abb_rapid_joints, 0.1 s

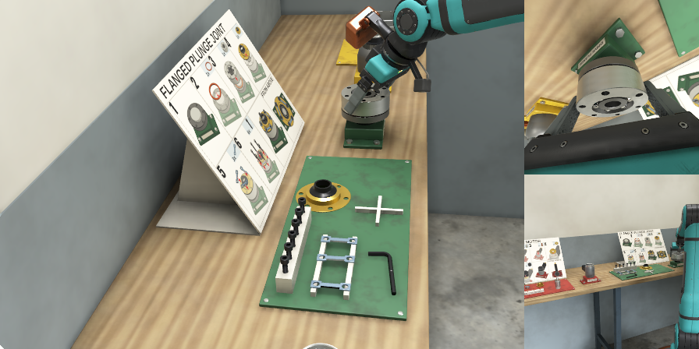R joints 44 4 106 6 37 -10, 607 -505 887, 43 -33 -84, 61 79 0, 99. Camera 654 687 1427, 13 -85 -51, -99 -11 -8
MoveAbsJ [43.8,4.4,106.2,6.2,36.8,-10.3], vmax, fine, tool0;
g_MoveTo 98.9;

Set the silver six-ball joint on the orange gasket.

MoveAbsJ [43.8,4.5,106.2,6.2,36.8,-10.2], vmax, fine, tool0;
g_MoveTo 109.9;
